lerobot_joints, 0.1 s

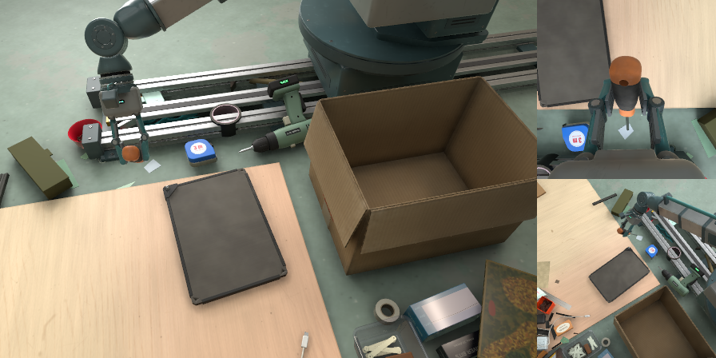R joints -15 72 101 101 38 -67 90, 655 297 163, -1 59 -81, 100 2 0, 31. Torso joints 66. Base. Camera 513 907 785, -14 -61 -78, -98 22 1
{"j1.pos": -15.1, "j2.pos": 71.7, "j3.pos": 101.2, "j4.pos": 101.2, "j5.pos": 38.1, "j6.pos": -67.1, "j7.pos": 90.3, "grip.pos": 33, "t1.pos": 65.8, "forward.pos": 0.0, "left.pos": 0.0, "turn_left.pos": 0.0}

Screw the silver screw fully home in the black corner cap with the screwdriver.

{"j1.pos": -18.4, "j2.pos": 73.9, "j3.pos": 103.8, "j4.pos": 103.8, "j5.pos": 25.3, "j6.pos": -68.3, "j7.pos": 99.3, "grip.pos": 0, "t1.pos": 65.8, "forward.pos": -0.2, "left.pos": 0.0, "turn_left.pos": 0.0}
